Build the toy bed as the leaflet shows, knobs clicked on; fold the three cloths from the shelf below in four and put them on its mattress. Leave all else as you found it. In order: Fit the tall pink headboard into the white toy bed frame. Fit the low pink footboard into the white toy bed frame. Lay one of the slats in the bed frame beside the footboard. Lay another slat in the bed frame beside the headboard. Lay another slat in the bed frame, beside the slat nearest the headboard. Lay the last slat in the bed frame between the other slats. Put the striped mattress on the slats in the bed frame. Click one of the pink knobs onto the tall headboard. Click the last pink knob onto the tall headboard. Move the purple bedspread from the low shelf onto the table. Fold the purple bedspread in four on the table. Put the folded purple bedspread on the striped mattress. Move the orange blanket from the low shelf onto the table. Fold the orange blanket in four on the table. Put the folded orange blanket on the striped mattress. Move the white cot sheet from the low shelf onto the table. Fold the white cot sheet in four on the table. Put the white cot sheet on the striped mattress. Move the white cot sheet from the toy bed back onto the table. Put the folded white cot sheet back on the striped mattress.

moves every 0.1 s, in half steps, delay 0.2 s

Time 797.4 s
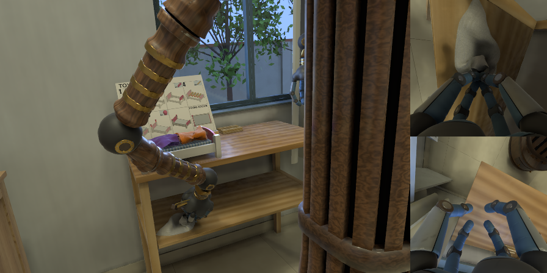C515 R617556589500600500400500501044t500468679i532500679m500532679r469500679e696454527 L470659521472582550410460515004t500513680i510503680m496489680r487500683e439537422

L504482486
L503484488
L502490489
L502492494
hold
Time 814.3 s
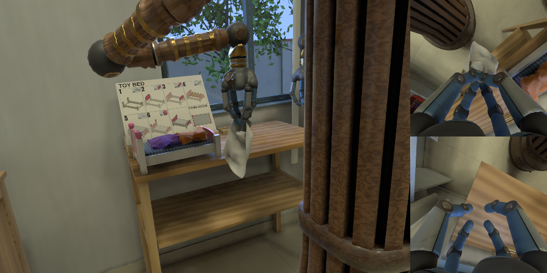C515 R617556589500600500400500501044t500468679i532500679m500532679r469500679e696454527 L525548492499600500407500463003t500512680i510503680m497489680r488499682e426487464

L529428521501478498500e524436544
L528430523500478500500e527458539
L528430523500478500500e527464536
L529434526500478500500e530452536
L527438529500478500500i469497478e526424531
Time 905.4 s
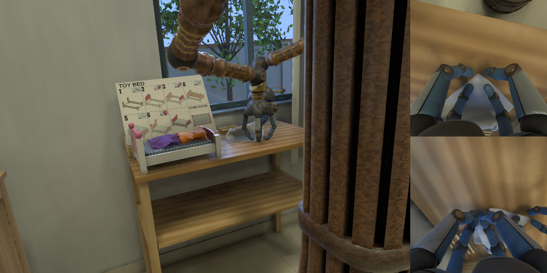C515 R566578605500600500429500429004t500491679i508502679m501514680r490499679e648472550 L554589566500600500475500403043t500531678i532500678m500468679r468500679e479490499

Lr500500501
hold
Lt500498499i497500499m500502499r502500499
Lt500500501i500500501m500499501r499500501
Li500500501
hold
L498504496t500502501
Lr497500501
Li502500501m500498502
Lm500497502
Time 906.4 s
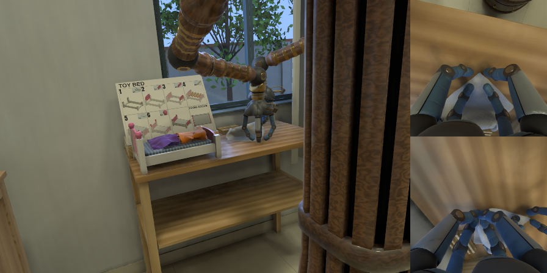C515 R566578605500600500429500429004t500491679i508502679m501514680r490499679e648472550 L554589567500600500475500403040t500530679i530500679m500470678r470500678e479490499

Lt500503501r497500502
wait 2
Lt500502500i502500500m499496501
Lt500495500i495500500m500503501r504500501
Lm500505500r505500500
L499504497t500494500i494500500r505500500
Lt500494500i494500500m500505500r505500500
Lt500494500i494500500m500505500r505500500
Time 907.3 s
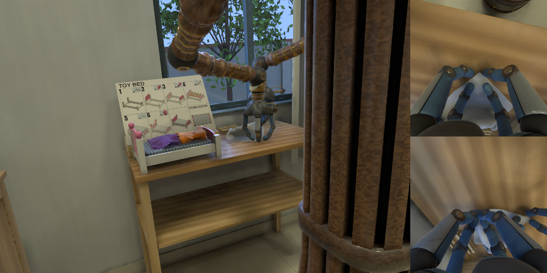C515 R566578605500600500429500429004t500491679i508502679m501514680r490499679e648472550 L554589567500600500475500403034t500527679i527500679m500473679r474500679e479490499

Lt500494500i494500500m500505500r505500500
Lt500494500i494500500m500505500r505500500
Lt500494500i494500500m500505500r505500500
Lt500494499i494500499m500505500r505500500
Lt500494499i494500499m500505500r505500500
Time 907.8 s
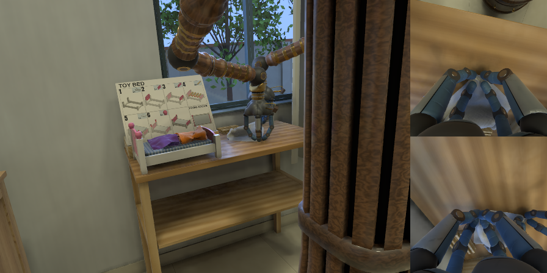C515 R566578605500600500429500429004t500491679i508502679m501514680r490499679e648472550 L554589567500600500475500403018t500518679i519500679m500481679r481500679e479490499

Lt500495500i494500500m500505500r505500500
Lt500495500i494500500m500505500r505500500
Lt500493499i493500499m500506499r506500499
Lt500497498i497501498m500507499r507500499
Lt500494497i493501496m500506497r505500497
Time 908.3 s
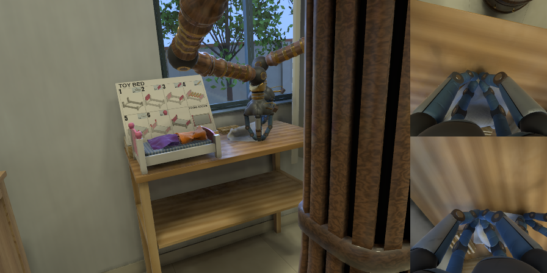C515 R566578605500600500429500429004t500491679i508502679m501514680r490499679e648472550 L554588567500600500475500403008t500513681i514499681m500485680r486500680e479490499

Lt500491495i488501494m500510494r510499494
L499506494t500489495i483500492m499514492r514499492
L499504494
hold
hold
